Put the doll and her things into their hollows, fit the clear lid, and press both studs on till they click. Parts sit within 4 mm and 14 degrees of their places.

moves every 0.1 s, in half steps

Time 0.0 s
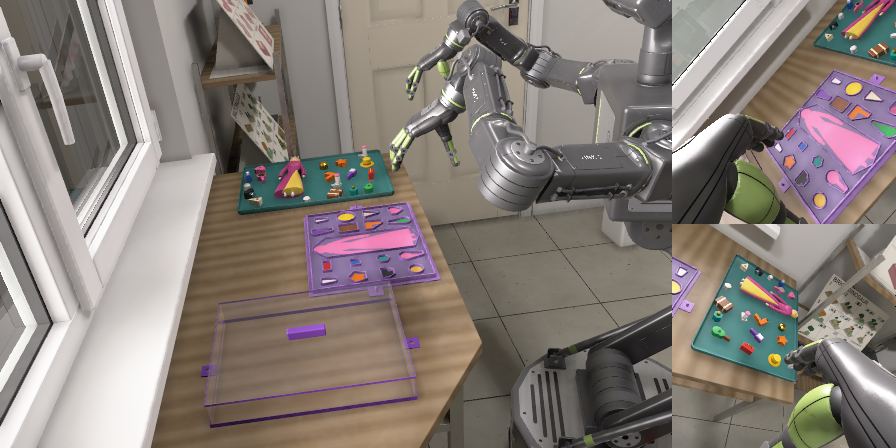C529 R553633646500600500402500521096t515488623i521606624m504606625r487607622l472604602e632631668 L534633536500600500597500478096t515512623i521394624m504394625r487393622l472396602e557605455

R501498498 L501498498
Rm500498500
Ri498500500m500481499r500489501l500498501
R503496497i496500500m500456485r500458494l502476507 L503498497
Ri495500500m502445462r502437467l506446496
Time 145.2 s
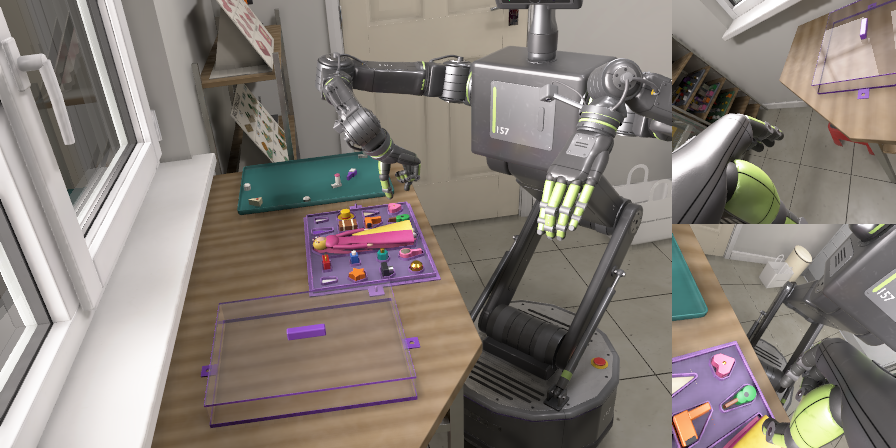C529 R521664567500600500579500561023t515520624i515574625m507543574r490540566l479539560e489607623 L580632466500600500573500569096t515512623i521394624m504394625r487393622l472396602e669613478

B542551472
B542552472
B541551473
B540549474
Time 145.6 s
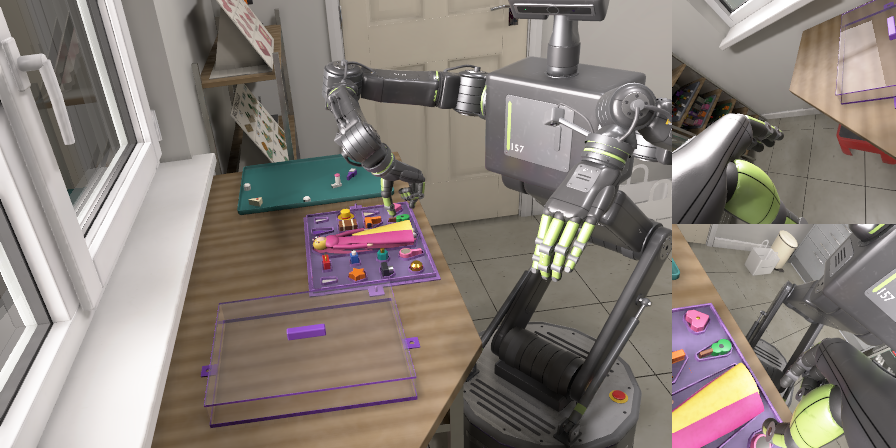C529 R521664545500600500584500554023t515520624i515574625m507543574r490540566l479539560e494607604 L571633439500600500578500562096t515512623i521394624m504394625r487393622l472396602e661613445

B538546475
B533541478
B528536481
B523529484
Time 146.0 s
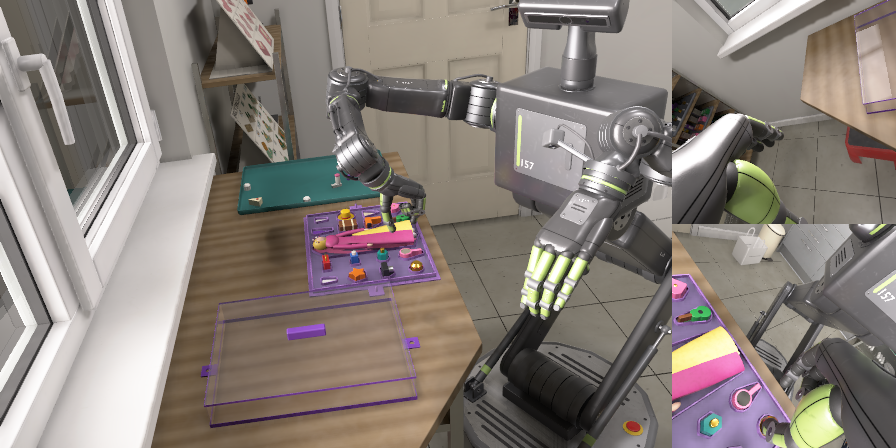C529 R520664529500600500587500549023t515520624i515574625m507543574r490540566l479539560e496607589 L562633420500600500582499557096t515512623i521394624m504394625r487393622l472396602e652613418

B517521488
B511514493
hold
hold
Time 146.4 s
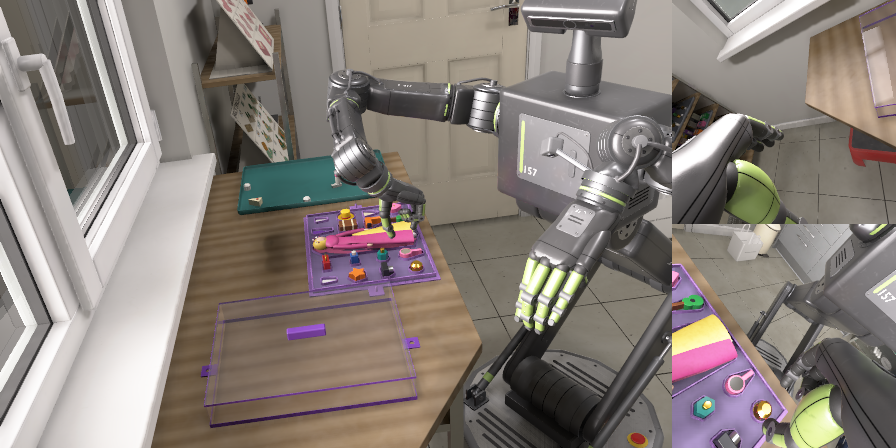C529 R519664525500600500588500547023t515520624i515574625m507543574r490540566l479539560e497607583 L560633415500600500583499556096t515512623i521394624m504394625r487393622l472396602e648613409

hold
hold
hold
hold
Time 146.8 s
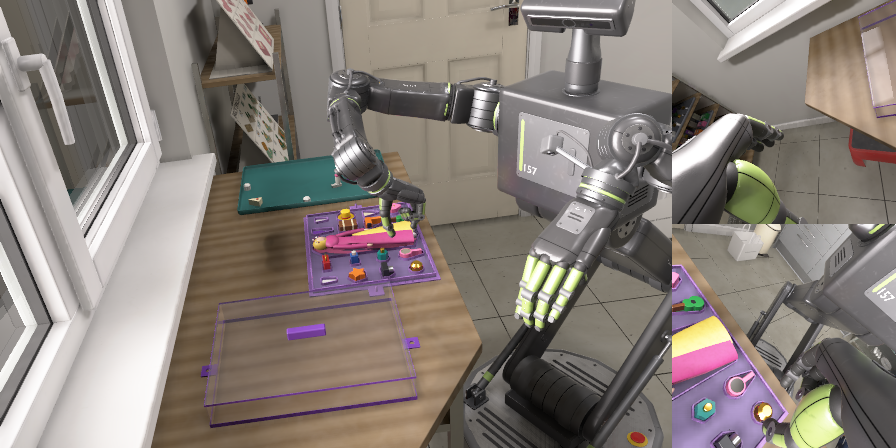C529 R519664525500600500588500547023t515520624i515574625m507543574r490540566l479539560e497607583 L560633415500600500583500556096t515512623i521394624m504394625r487393622l472396602e648613409

hold
hold
hold
hold
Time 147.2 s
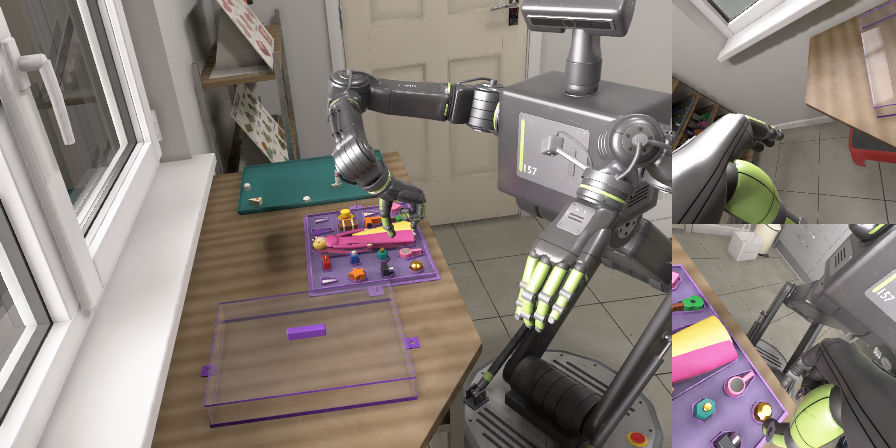C529 R519664525500600500588500547023t515520624i515574625m507543574r490540566l479539560e497607583 L560633415500600500583500556096t515512623i521394624m504394625r487393622l472396602e648613409

R497498508500506500500t500504500i501495500
R492500516498514499500i501495499m500501500
R488500530498526499500i500496500
R482502540496536499500t500503500i500497500
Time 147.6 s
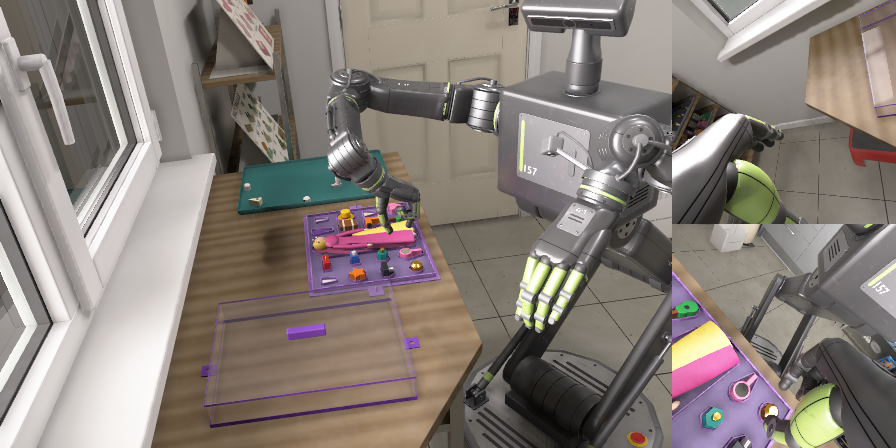C529 R517664529501600499594500534017t515524624i515569625m507544574r490540566l479539560e497608589 L560633415500600500583500556096t515512623i521394624m504394625r487393622l472396602e648613409

R478502552496548499500t500501500i500500501
R476502559496556499500t500504499i500497499e527510602
R475502561496558501500t499500500i500501500
R475502561496558501500t500499500i500501500
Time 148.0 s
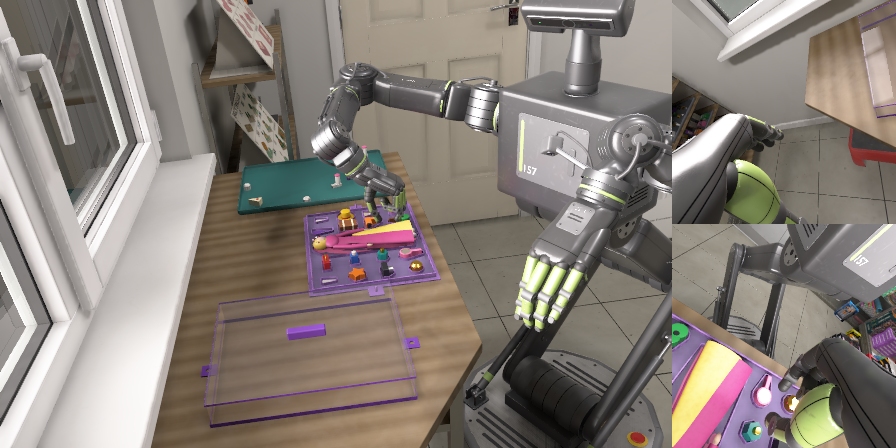C529 R512665541500600495600500493015t515526624i515568625m507544574r490540566l479539560e503610610 L560633415500600500583500556096t515512623i521394624m504394625r487393622l472396602e648613409

R475502561496558501500
R477502562496558501500
R479502563496558501500
R479502563495558503500
